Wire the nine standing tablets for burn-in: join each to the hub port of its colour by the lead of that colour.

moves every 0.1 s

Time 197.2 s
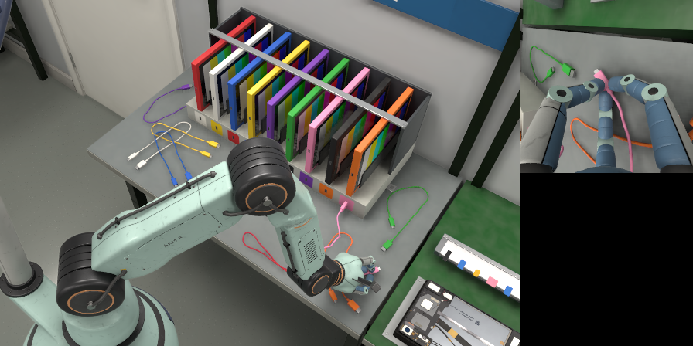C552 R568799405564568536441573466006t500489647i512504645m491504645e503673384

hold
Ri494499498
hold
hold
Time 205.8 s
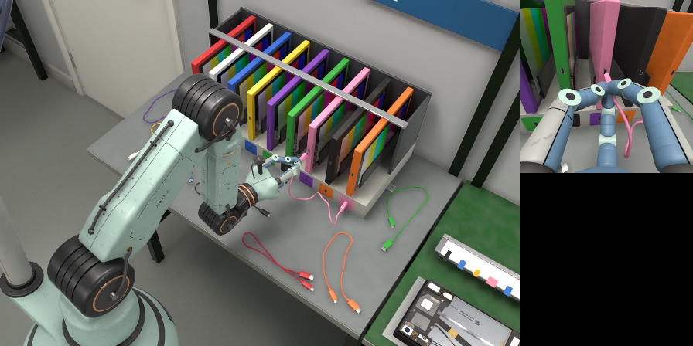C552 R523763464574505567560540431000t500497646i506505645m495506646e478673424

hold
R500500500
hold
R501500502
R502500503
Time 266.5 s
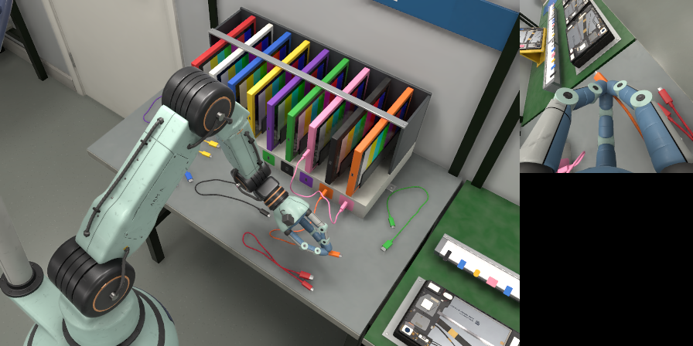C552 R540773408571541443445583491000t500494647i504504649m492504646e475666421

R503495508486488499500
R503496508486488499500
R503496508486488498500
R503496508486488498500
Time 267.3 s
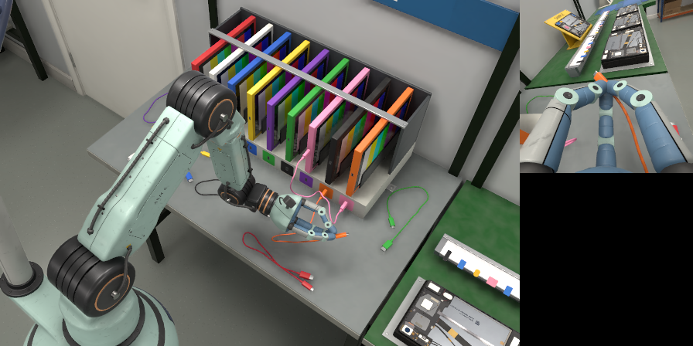C552 R543769415590516460461570440000t500494647i504504649m492504646e475673427

R502496507485488498500
R502496507486488498500
R502496507486488498500
R502496509486489498500
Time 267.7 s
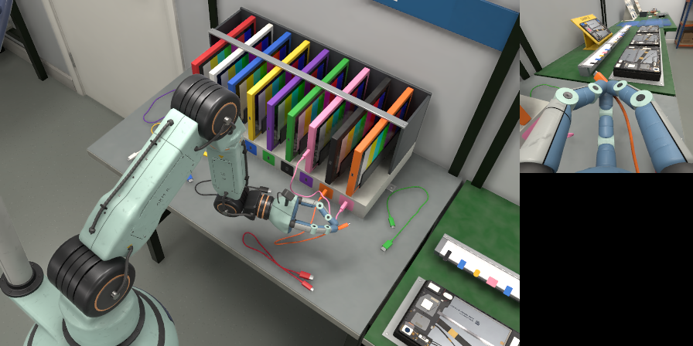C552 R544767419596506474475555421000t500494647i504504649m492504646e477676428

R501496509486489498500
R501497510486488498500
R501497510486488497500
R501497510486488497500
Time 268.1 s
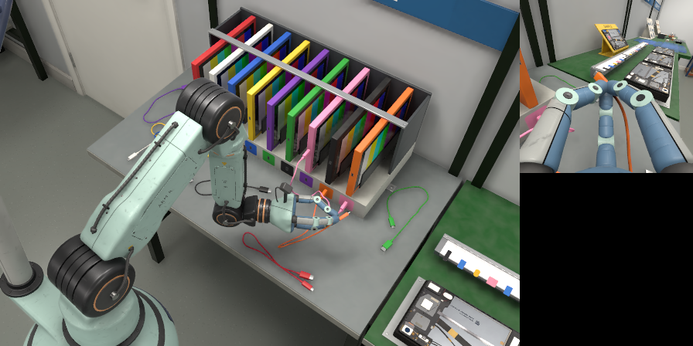C552 R545765424600499490491537408000t500494647i504504649m492504646e479679427

R501496512486488497500
R500496513486488496500
R499497515486488495500
R500497517486489495500
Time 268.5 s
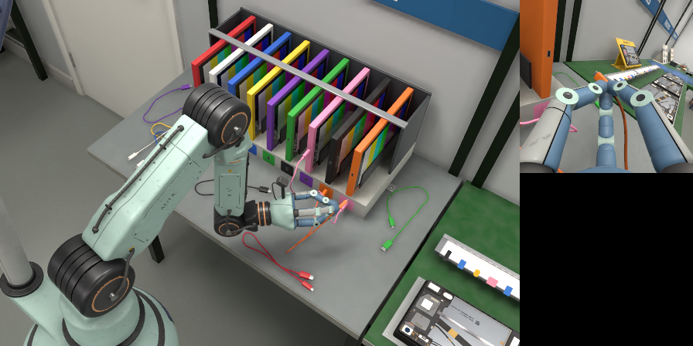C552 R545763430599494509510517402000t500494647i504504649m492504646e482680426

R500497519486489496500
R499497518489491496500
R500498516491493496500
R506501517495496498500
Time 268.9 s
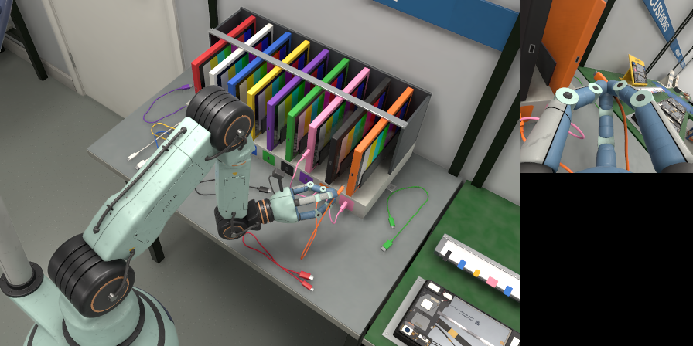C552 R544762438597490523523499403000t500494647i504504649m492504646e484681425

R512504518
R511504514
R507502509
R503500504
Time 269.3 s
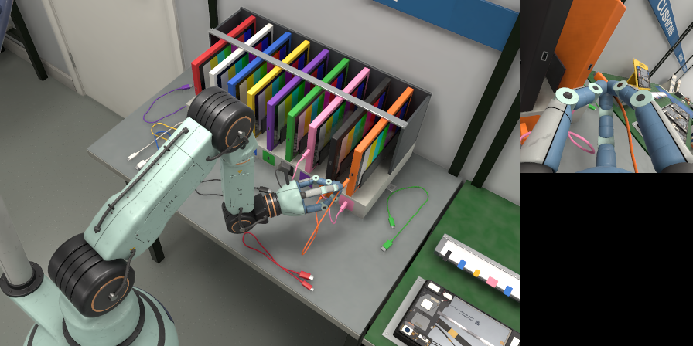C552 R549763445596490525525498403000t500494647i504504649m492504646e484683426

hold
R500500500
hold
hold
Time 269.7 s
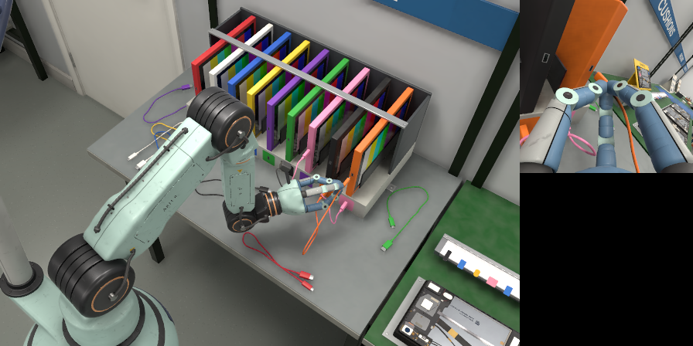C552 R549763445596490525525498403000t500494647i504504649m492504646e484683426

hold
hold
R501499502
R501499504500500499500
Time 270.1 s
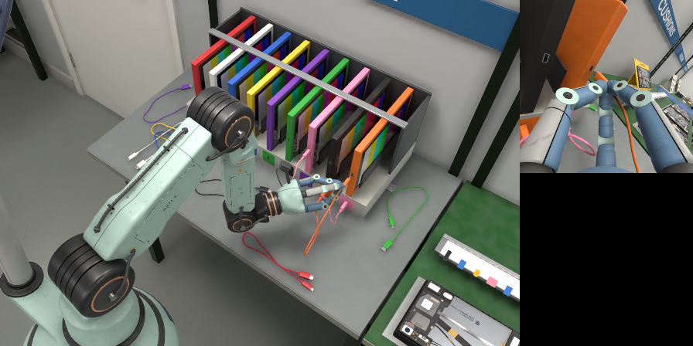C552 R549763445596491525525498403000t500494647i504504649m492504646e484683426

R501499505
R502500504
hold
R501500501
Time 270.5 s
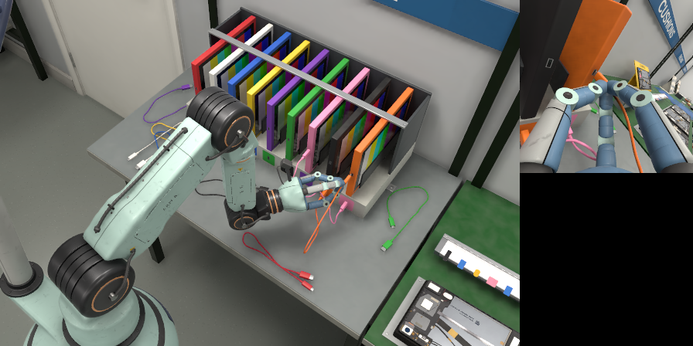C552 R550763447596490525525497403000t500494647i504504649m492504646e483683426

R501500502
R501500502
R502500501
R503501500
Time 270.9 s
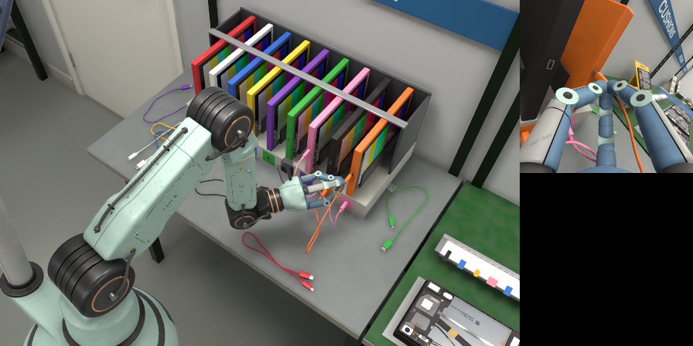C552 R550763447596490525525497403000t500494647i504504649m492504646e483683426

R502501501
R501500502
R501500502500500501500t500509496i489492493m508496496
R502499503500500503500t500508496m507496496
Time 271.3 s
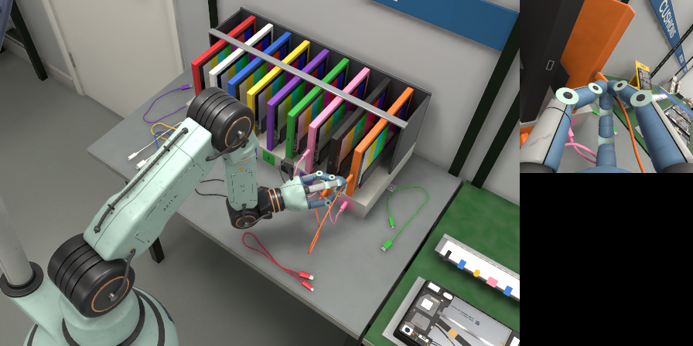C552 R551763448596490525524498403000t500494647i504504649m492504646e483683426

R502499504500500505500
R503499504500500506500
R504499505500499505500
R504499505500499505500
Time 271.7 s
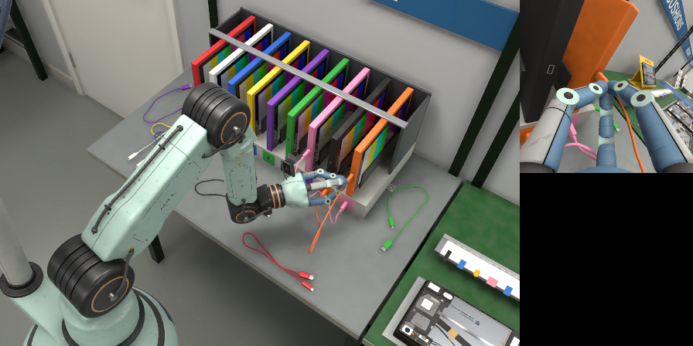C552 R551763449597497525525499403000t500494647i504505649m492505646e482679425

R504499505
R505499505
R505500505
hold
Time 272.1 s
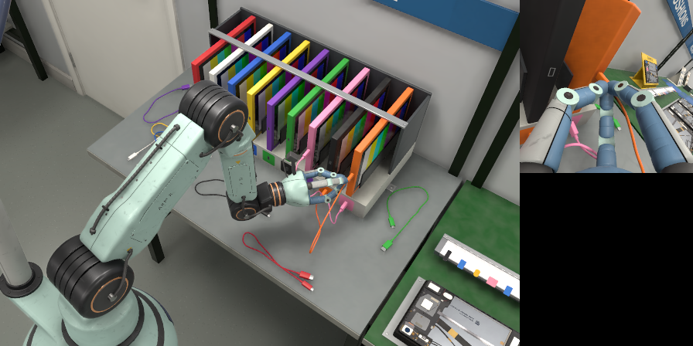C552 R551763449597500524524500403000t500495647i504505649m492505646e481677425

hold
hold
R503501502
R502501500
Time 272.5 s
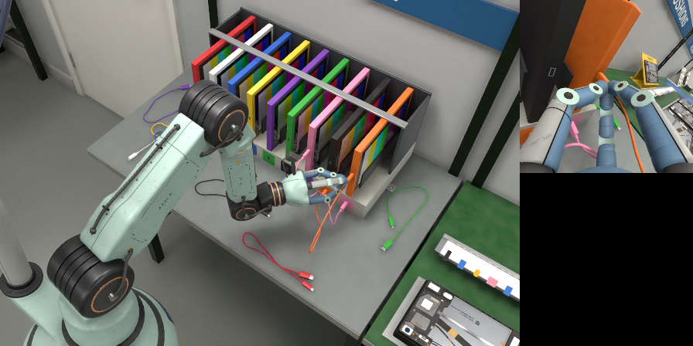C552 R551763449597500525525500403000t500495647i504505649m492505646e481677425

R500501498
R499501497
R498500496
R497500496t500509496i488491492m508496496
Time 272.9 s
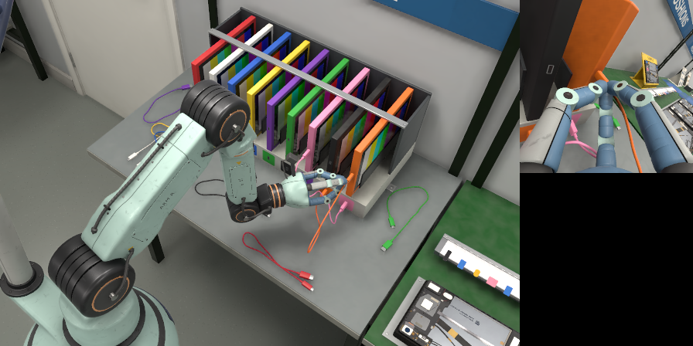C552 R551763448597500525525500403000t500494647i504504649m492504646e481677424

Rt500510495i487491491m509496495
Rt500511494i486490490m510495494
Rt500512494i485489490m511494494
Ri484489489m512494493
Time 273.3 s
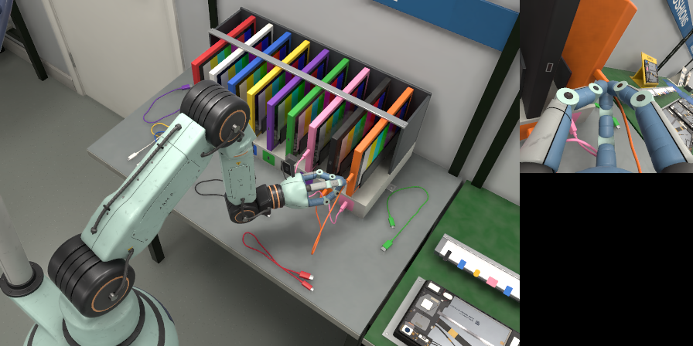C552 R551763448597500525525500403000t500494647i504504649m493504646e481677424

Rt500513493i483488488m513493492
Rt500514492i482487487m514493491
Rt500515492i481487486m515492491
Rt500515491i480486485m515492490
Rt500510493i486489488m511494492
Rt500499497i499497494m501500497
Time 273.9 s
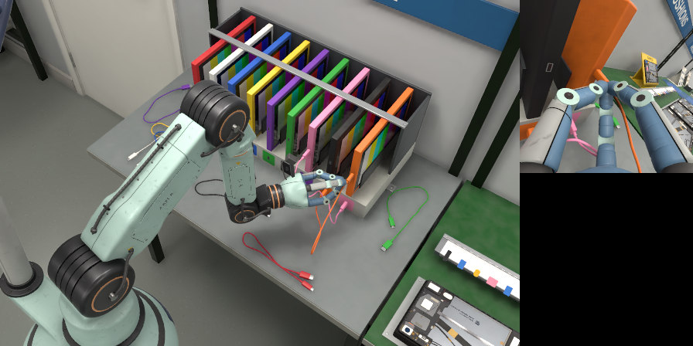C552 R551763448597500525525500403000t500494647i504504648m493503646e481677424

Rt500489500i510503498m493505501
Rt500488500i511505499m491506502
hold
hold
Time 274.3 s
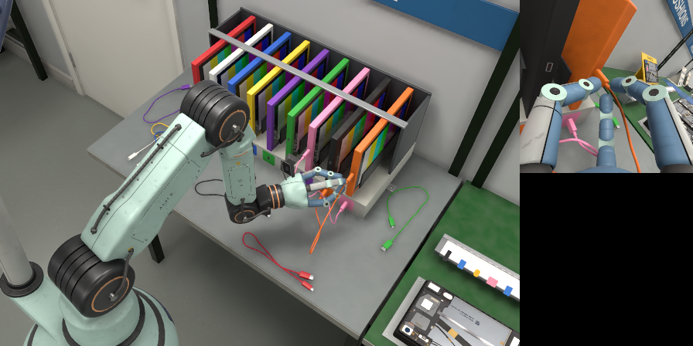C552 R550763448597500525525500403017t500483646i513508646m486508646e481677424

hold
hold
R498500501
R495499502
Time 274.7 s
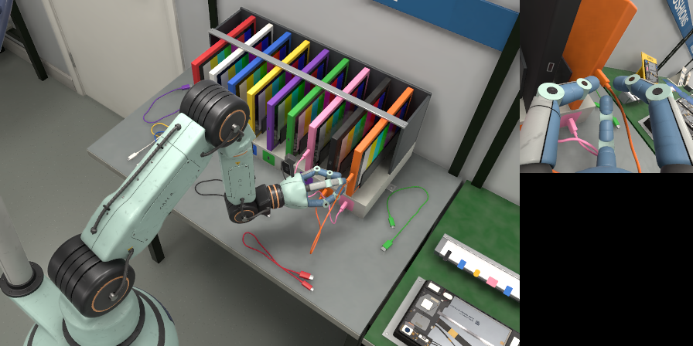C552 R550763448597500525525500403020t500482646i515509647m484509647e481677424

R489496502
R484493503
R480488502
R479484501
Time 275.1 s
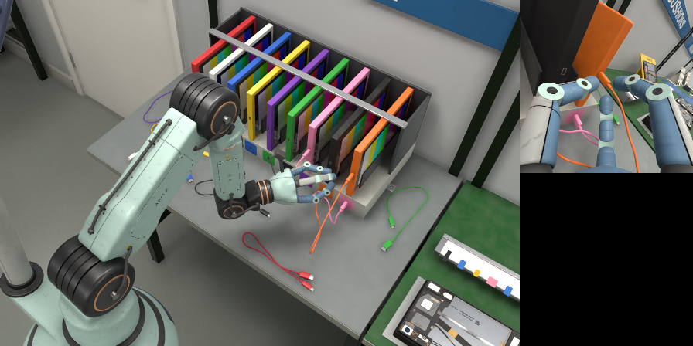C552 R543759449597500525525500403020t500482646i515509647m484509647e477674426

R485488500
R494496500
hold
hold
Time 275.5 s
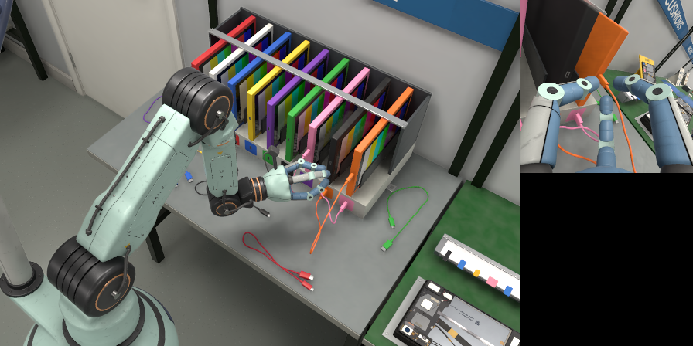C552 R540757449597500525525500403020t500482646i515509647m484509647e474670426

R496493494
R491484488499501500500
R486474480
R483468476499501499500
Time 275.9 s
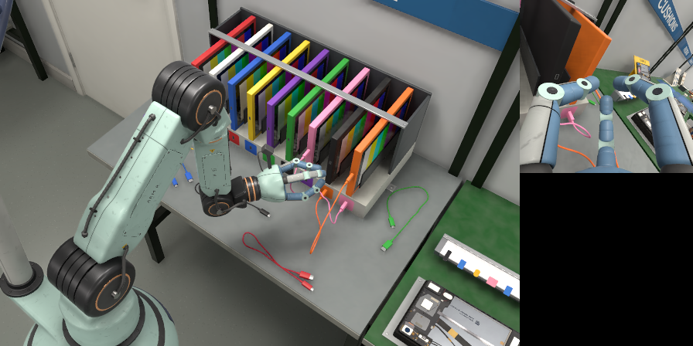C552 R535748442597500524524499403020t500482646i515509647m484509647e471664422

R484472478500500500500
R488482485
R494492492501500500500
R498498498
